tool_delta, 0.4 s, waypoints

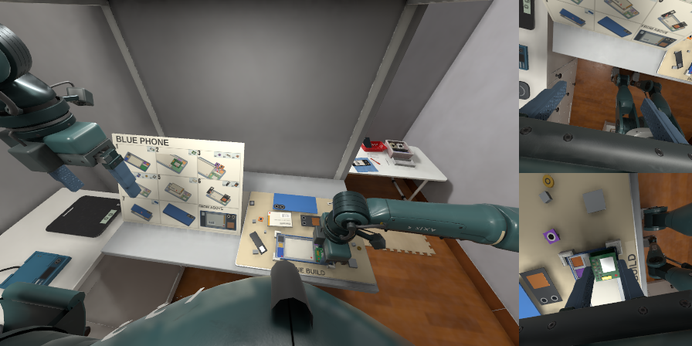R 181 500 205, 0 100 0, -12 0 -99, 36. L -289 236 216, 1 100 0, 99 -1 -12, 110. Base. Camera 542, 0 68 73, 100 0 0

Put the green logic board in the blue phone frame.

R500500511500500500498 L500500500 B500500500
